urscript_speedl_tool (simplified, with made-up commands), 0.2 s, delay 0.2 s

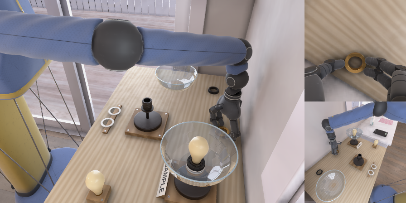R 289 702 671, -1 100 0, -32 -1 95, 50, tips 0 -39 165, 15 34 161, -15 33 160. Base. Camera 713, -1 63 78, 100 1 0

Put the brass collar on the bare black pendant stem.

speedl(in_tool([0.000, 0.000, 0.000, 0.00, 0.00, 0.00]), a=5)
rq_move(201)
set_thumb([0.000, 0.006, -0.003])
set_index([0.000, -0.006, -0.001])
set_middle([0.000, 0.000, 0.000])
set_base([0.000, 0.000, 0.00])
